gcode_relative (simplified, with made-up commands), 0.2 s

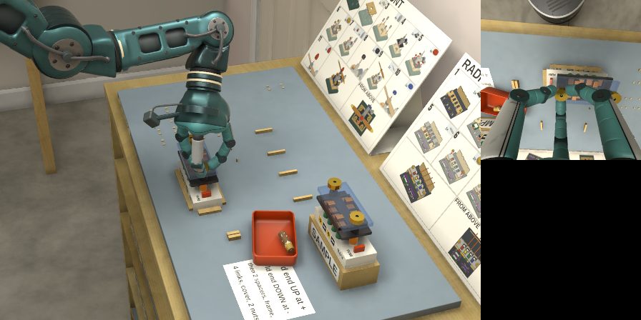R 504 -171 937, -1 0 -100, 79 61 0, 17, tips 0 -16 151, 15 9 151, -14 8 151. Base. Camera -173 -954 1737, 56 57 -61, 72 -69 2

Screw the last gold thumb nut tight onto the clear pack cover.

G91 G1 X0.3 Y0.0 Z0.2 A0.2 B-0.5 C0.1 S3.1
M100 (thumb) 0.0 -14.9 8.3
M100 (index) 19.3 12.2 12.2
M100 (middle) -18.6 11.2 12.8
